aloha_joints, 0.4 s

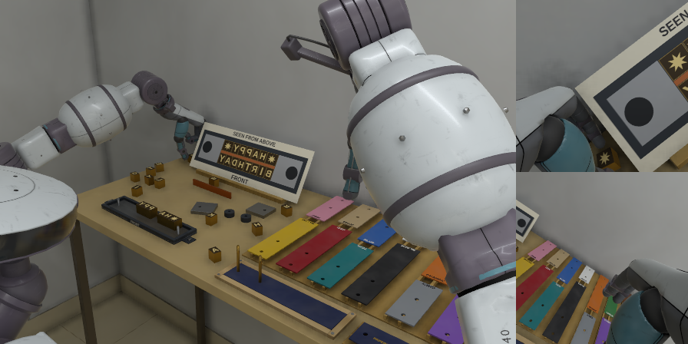R joints 163 62 -62 110 -88 109 -133, 651 -321 286, 0 0 -100, 100 0 0, 119, tips 21 -14 152, 30 130 154, 6 130 155. L joints 139 53 -71 69 78 -72 9, 1000 466 34, 4 0 -100, -99 11 -4, 18, tips 21 -31 153, 23 -85 154, 9 -54 93. Torso joints 83. Base. Camera 25 -616 562, 71 59 -38, 64 -77 1
[2.429, 0.929, -1.242, 1.209, 1.358, -1.250, 0.152, 0.15, 0.021, -0.031, 0.153, 0.023, -0.085, 0.154, 0.009, -0.054, 0.093, 2.841, 1.083, -1.079, 1.913, -1.542, 1.909, -2.328, 1.00, 0.021, -0.014, 0.152, 0.030, 0.130, 0.154, 0.006, 0.130, 0.155, 0.083, 0.000, 0.000, 0.000]

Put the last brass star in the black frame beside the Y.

[2.418, 0.933, -1.239, 1.214, 1.357, -1.240, 0.154, 0.15, 0.021, -0.031, 0.153, 0.023, -0.084, 0.154, 0.009, -0.054, 0.093, 2.841, 1.083, -1.079, 1.913, -1.543, 1.909, -2.328, 1.00, 0.021, -0.014, 0.152, 0.030, 0.130, 0.154, 0.006, 0.130, 0.155, 0.083, 0.000, 0.000, 0.000]
